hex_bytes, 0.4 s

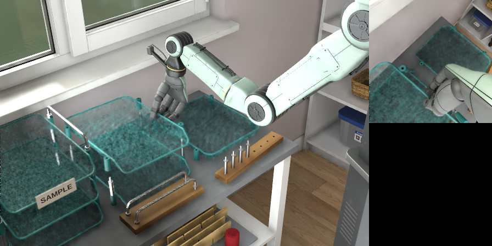R -115 891 1367, -54 70 -46, 45 71 55, 2, tips 20 42 148, 27 64 150, 5 62 148, -16 58 145. Base. Camera 1032, -1 56 83, 100 3 0

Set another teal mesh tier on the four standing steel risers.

7E582B8257CF80D7EFFFF800800800800800800800800800800800800800800800
